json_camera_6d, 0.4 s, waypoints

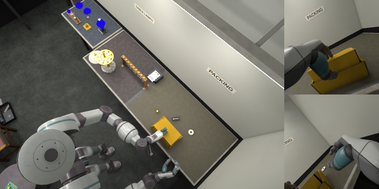R 252 548 1450, 45 -75 49, 89 30 -36, 25, tips 21 35 153, 30 81 155, 6 80 154. L 178 358 1554, 42 12 90, -67 71 22, 66, tips 21 -15 153, 30 -100 155, 6 -102 154. Base. Camera 1711, -2 -35 -94
{"right": {"position": [0.252, 0.548, 1.450], "rotation": [-0.122, -0.597, -0.793, 0.885, 0.295, -0.359], "gripper": 0.025, "thumb": [0.021, 0.035, 0.153], "index": [0.030, 0.081, 0.155], "middle": [0.006, 0.080, 0.154]}, "left": {"position": [0.178, 0.358, 1.554], "rotation": [0.616, 0.691, -0.378, -0.666, 0.713, 0.219], "gripper": 0.066, "thumb": [0.021, -0.015, 0.153], "index": [0.030, -0.100, 0.155], "middle": [0.006, -0.102, 0.154]}, "base": [0.000, 0.000, 0.000]}

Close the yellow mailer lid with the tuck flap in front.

{"right": {"position": [0.252, 0.549, 1.451], "rotation": [-0.122, -0.597, -0.793, 0.886, 0.295, -0.359], "gripper": 0.025, "thumb": [0.021, 0.035, 0.153], "index": [0.030, 0.081, 0.155], "middle": [0.006, 0.079, 0.154]}, "left": {"position": [0.170, 0.367, 1.557], "rotation": [0.622, 0.687, -0.376, -0.696, 0.705, 0.136], "gripper": 0.081, "thumb": [0.021, -0.008, 0.153], "index": [0.030, -0.109, 0.155], "middle": [0.006, -0.108, 0.154]}, "base": [0.000, 0.000, 0.000]}
